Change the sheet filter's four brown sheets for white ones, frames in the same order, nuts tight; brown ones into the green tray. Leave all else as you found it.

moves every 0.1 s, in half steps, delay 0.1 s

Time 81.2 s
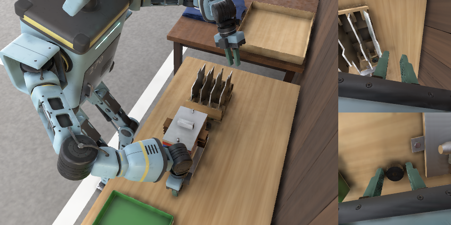C549 R503748371500600501540499592046e434663352 L559693475515593465573466441024e521661562

L492538509483478552500
R500502500 L492538509485478554500
L490534508485480554500
L490532508485480550500
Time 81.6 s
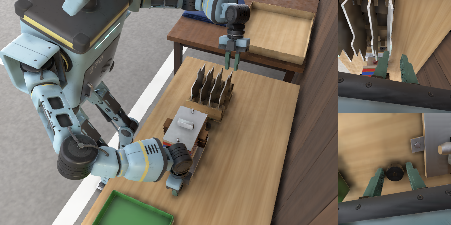C549 R503748371500600501540499592046e434663352 L557700477488589456589489455024e520667562

L495520505489488530500
L500506502496496511500
hold
hold
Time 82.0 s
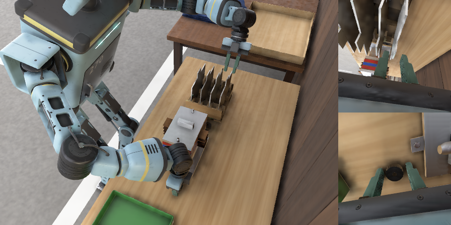C549 R503748371500600501540499592046e434663352 L557702477478584451592500460024e519670562

R500468500
R500432500
R502404500
R500394500e488446489
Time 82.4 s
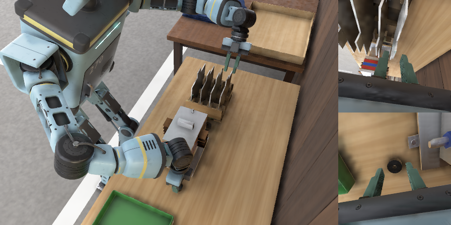C549 R503735371500600500540499592046e432657350 L557702477479584451592500460024e519670562

R500388500e489442492
R500386502
R502388511
R506392522500500500497
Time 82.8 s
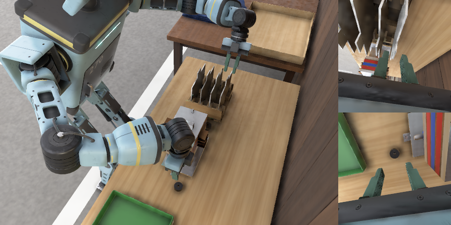C549 R504708373500600500540500592046e430646349 L557702477479584451592500460024e519670562

R510408549500500502497 L500500500
R515428577
R519454596500500500500e543470529
R519476606e553476538
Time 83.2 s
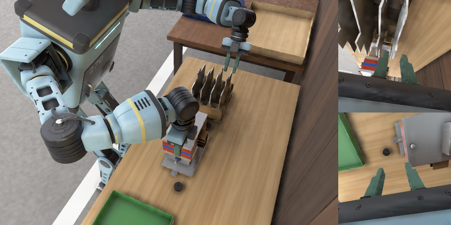C549 R506694387500600500540500592043e436638353 L557702477479585451592500460024e519670562

R520488610e556484543
R519494606500500500497
R516506581
R510520551
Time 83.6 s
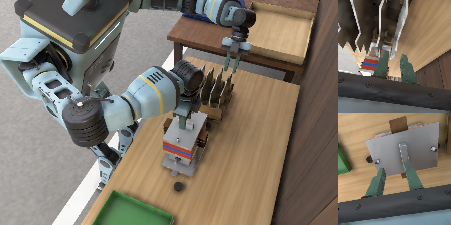C549 R510694410500600500540500592040e448636362 L557702478479584451592500460024e519670562

R504516521
R501506506
hold
hold
R500518500
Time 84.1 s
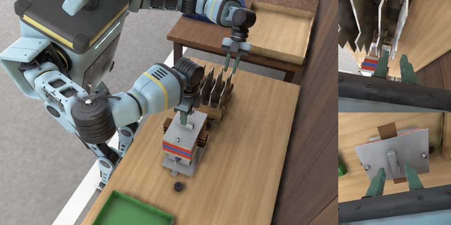C549 R510695412500600500540500592040e449637364 L557702477479585451592500460024e519670562

R500534498
R498542498
R500538500
R500528502
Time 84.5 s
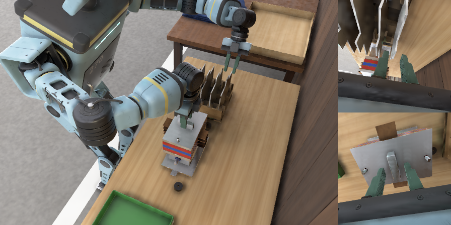C549 R510703412500600500540500592040e450641363 L557702477479585451592500460024e519670562

R500516500
hold
hold
R500500500500500500460
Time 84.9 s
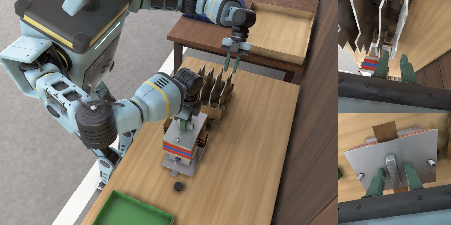C549 R510705412500600500540500592040e450642363 L557702477479585451592500460024e519670562

hold
hold
hold
hold
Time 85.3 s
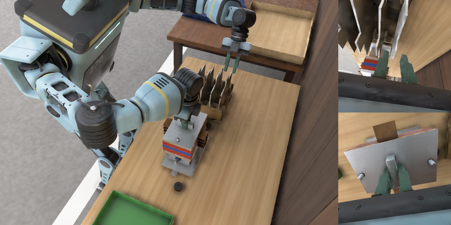C549 R510705412500600500540500592016e450642363 L557702477479585451592500460024e519670562

hold
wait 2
R500466500
R500432498
R506410489e493452503
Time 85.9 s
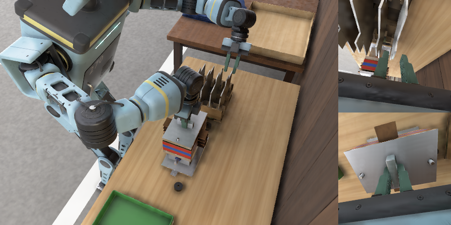C549 R510697411500600500540500592016e449639363 L557702477479585451592500460024e519670562

R510414473e490458500
R522450435e486482491
R536490399e483504484
R539516382e489520485
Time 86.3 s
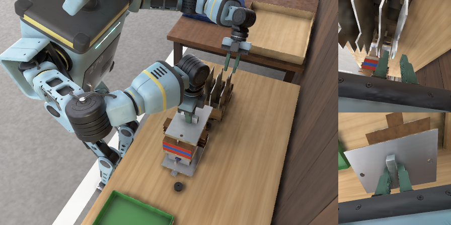C549 R515689398500600500540500592016e447635362 L557702478479584451592500460024e519670562

R541516384e497518493
R538526389e504520499
R536540395e511526504
R530568414e515538507
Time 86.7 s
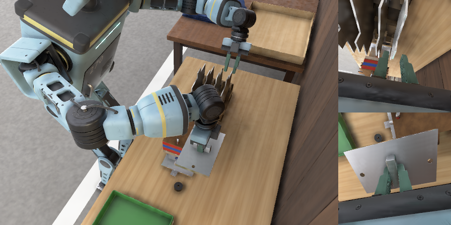C549 R524695374500600500540500592016e447640361 L557703477479585451592500460024e519670562

R521594439e516548510
R511612470
R504618491
R500624502
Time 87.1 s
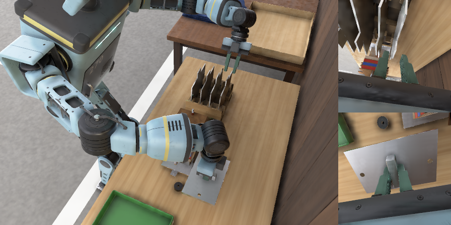C549 R527719365500600500540500592016e450652363 L557702477479585451592500460024e519670562

R499618504
R499602504
R499578504
R501544504
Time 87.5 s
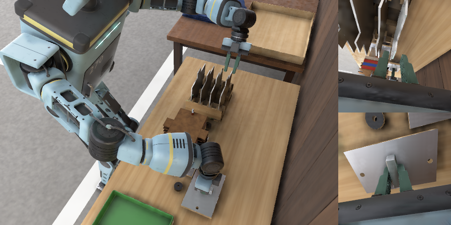C549 R527742365500600500540500592016e452665367 L557702477479585451592500460024e519670562

R500520502500500500524
hold
R498502500
hold
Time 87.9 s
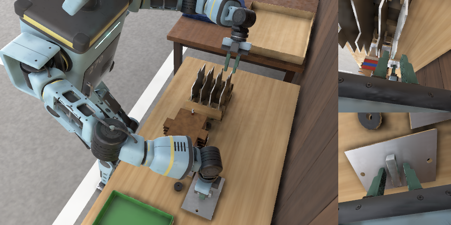C549 R527744365500600500540500592040e453666368 L557702477479585451592500460024e519670562

hold
hold
hold
R500464500
R500428500
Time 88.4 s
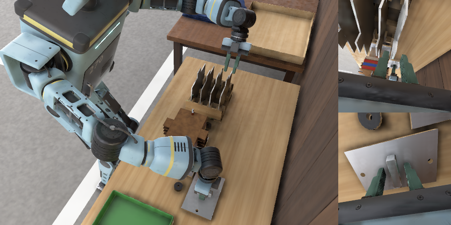C549 R527742365500600500540500592040e452665367 L557703477479585451592500460024e519670562

R502398500
R500390502
R500382502e491434486
R496384507502500500503
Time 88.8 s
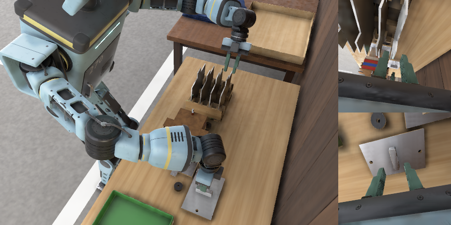C549 R527722365500600500540500592040e450652363 L557702477479584451592500460024e519670562

R484392527
R469406551500500502500
R456434573
R446464591500500500506
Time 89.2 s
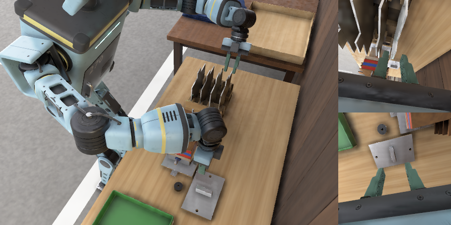C549 R522699373500600500540500592043e445641359 L557702477479584451592500460024e519670562

R442484600
R440490602500500500503e489482494
R440494602e494480499
R439496604502500502503
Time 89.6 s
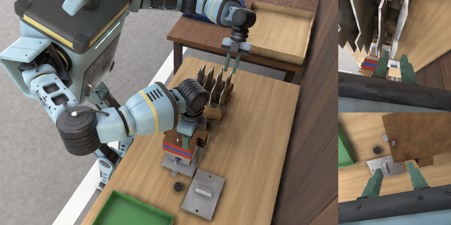C549 R507696397501600499540501592052e441637356 L557703477478584451592500460024e519670562

R441494604
R443500598502500500500
R458520573
R477540542
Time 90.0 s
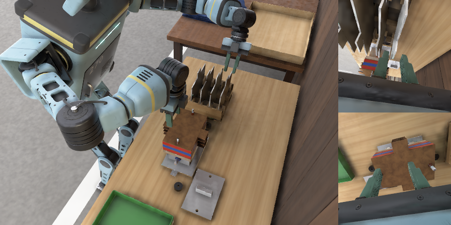C549 R496695416501600500540500592055e444636359 L557702477479584451592500460024e519670562

R490532518
hold
R500500500
hold
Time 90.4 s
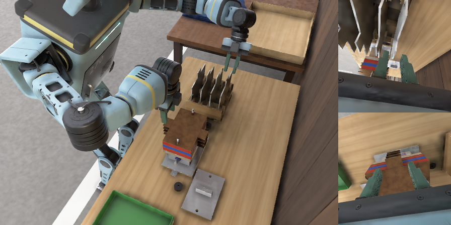C549 R494700419500600500540500592055e445638359 L557702477479585451592500460024e519670562

R500504500
R500518498
R500534498
R498542498e505514503
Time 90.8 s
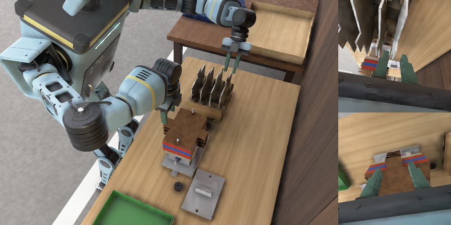C549 R494703419500600500540500592055e445641359 L557702477479585451592500460024e519670562

R498540500
R500526500
R500514500
R500506500
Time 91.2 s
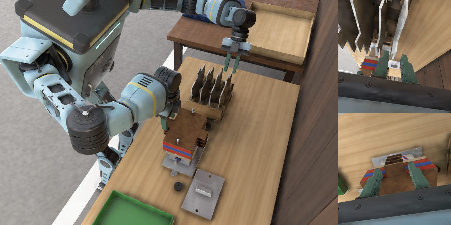C549 R494710419500600500540500592055e445643359 L557702477479585451592500460024e519670562

hold
hold
R500500500500500500491
hold
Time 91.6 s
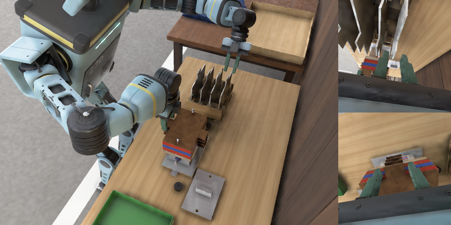C549 R494711419500600500540500592055e445643359 L557702477479585451592500460024e519670562

hold
R500500500500500500491
hold
R500498500500500500491
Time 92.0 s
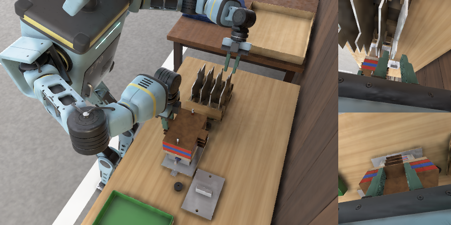C549 R494711419500600500540500592039e445643359 L557702477479585451592500460024e519670562

hold
hold
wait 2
R500470500
R500436500
